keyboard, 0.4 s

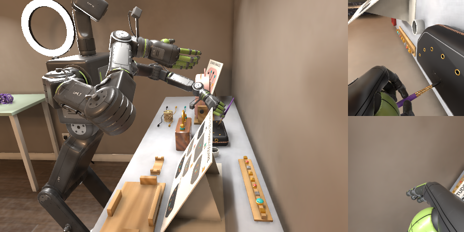R 34 68 854, 63 2 78, 71 38 -59, 96, tips 15 -12 123, 21 106 124, 4 106 125, -13 107 122, -28 104 102. L 253 458 1184, 81 58 -14, 15 2 99, 0, tips 19 -35 107, 19 -54 108, 7 -45 63, -10 -43 56, -22 -42 51. Base. Camera 577, -2 35 94, 100 5 0

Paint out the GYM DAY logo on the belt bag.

L> a1 s19
